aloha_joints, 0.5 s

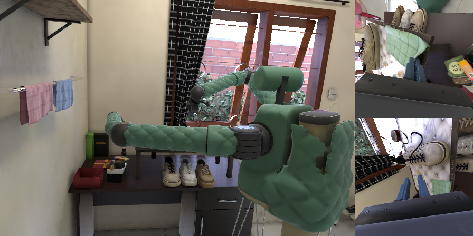R joints 124 26 -106 123 79 -101 35, 667 -46 1182, 58 -40 -71, -59 40 -70, 20. L joints 87 38 -90 67 133 -92 -6, 900 223 981, -41 -59 -70, 39 58 -71, 4. Torso joints 630. Base. Camera -438 1146 1457, 71 -68 -19, -69 -72 6
[1.522, 0.670, -1.565, 1.170, 2.327, -1.613, -0.101, 0.03, 2.164, 0.461, -1.845, 2.150, 1.380, -1.760, 0.612, 0.19, 0.630, 0.000, 0.000, 0.000]

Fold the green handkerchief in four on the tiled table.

[1.520, 0.667, -1.564, 1.164, 2.325, -1.615, -0.104, 0.00, 2.164, 0.461, -1.845, 2.150, 1.380, -1.760, 0.612, 0.19, 0.630, 0.000, 0.000, 0.000]
